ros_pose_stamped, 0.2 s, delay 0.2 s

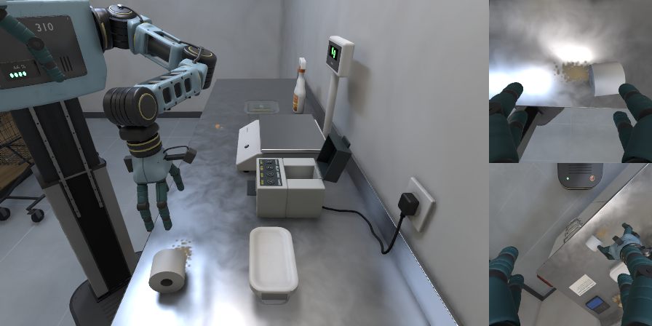R 444 -94 1348, 0 0 -100, 0 100 0, 112, tips 19 -66 131, 19 66 131, -19 66 131, -19 -66 131. L 506 76 1062, 6 8 -99, 72 -69 -1, 106, tips 19 61 131, 19 -61 132, -19 -61 132, -19 61 131. Camera 953 -109 1440, -62 58 -52, 69 72 -1
right_pose: {position: {x: 0.4437, y: -0.0939, z: 1.3476}, orientation: {x: 0.000, y: -1.000, z: 0.001, w: 0.000}}
right_gripper: {position: 0.1117}
right_thumb: {thumb_x: 0.0186, thumb_y: -0.0659, thumb_z: 0.1312}
right_index: {index_x: 0.0186, index_y: 0.0657, index_z: 0.1312}
right_middle: {middle_x: -0.0186, middle_y: 0.0657, middle_z: 0.1312}
right_ring: {ring_x: -0.0186, ring_y: -0.0657, ring_z: 0.1312}
left_pose: {position: {x: 0.5057, y: 0.0756, z: 1.0616}, orientation: {x: -0.920, y: -0.390, z: -0.045, w: 0.025}}
left_gripper: {position: 0.1058}
left_thumb: {thumb_x: 0.0186, thumb_y: 0.0613, thumb_z: 0.1309}
left_index: {index_x: 0.0186, index_y: -0.0607, index_z: 0.1315}
left_middle: {middle_x: -0.0186, middle_y: -0.0607, middle_z: 0.1315}
left_ring: {ring_x: -0.0186, ring_y: 0.0609, ring_z: 0.1312}

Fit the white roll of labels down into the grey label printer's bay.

right_pose: {position: {x: 0.4438, y: -0.0948, z: 1.3475}, orientation: {x: 0.000, y: -1.000, z: 0.000, w: 0.000}}
left_pose: {position: {x: 0.5560, y: 0.0207, z: 1.0144}, orientation: {x: -0.891, y: -0.451, z: -0.053, w: 0.029}}
left_gripper: {position: 0.1062}
left_thumb: {thumb_x: 0.0186, thumb_y: 0.0612, thumb_z: 0.1316}
left_index: {index_x: 0.0186, index_y: -0.0611, index_z: 0.1314}
left_middle: {middle_x: -0.0186, middle_y: -0.0611, middle_z: 0.1314}
left_ring: {ring_x: -0.0186, ring_y: 0.0611, ring_z: 0.1314}
